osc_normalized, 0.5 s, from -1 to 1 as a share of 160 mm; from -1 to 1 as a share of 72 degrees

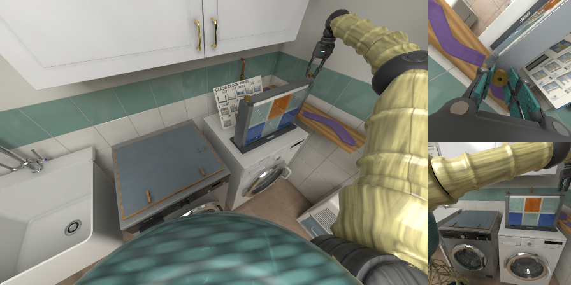R 900 -697 1238, 0 0 -100, 58 81 0, 29. Base. Head -8 48. Camera 129 -12 1589, 66 -9 -75, -14 -99 0

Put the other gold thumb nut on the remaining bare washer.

[0.004, -0.003, -0.066, 0.000, 0.000, 0.000, 0.64, 0.000, 0.000, 0.000, 0.000, 0.000]
